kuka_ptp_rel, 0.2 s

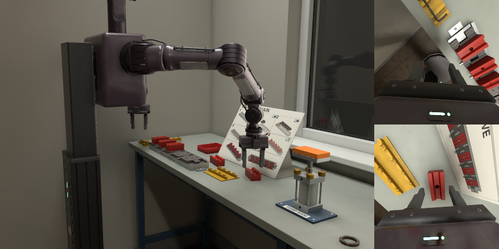R joints 91 44 -121 82 -60 5 -118, 517 -290 57, 0 0 -100, 93 -37 0, 60. L joints 89 98 -106 132 -77 -11 -12, 282 369 131, 0 0 -100, 72 -70 0, 60. Torso joints 786. Base. Camera -405 -1378 471, 48 86 -17, 87 -49 0

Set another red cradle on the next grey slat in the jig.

R: PTP_REL {A1 -1.67, A2 -0.76, A3 -0.30, A4 -1.46, A5 1.62, A6 -0.47, A7 -0.62}
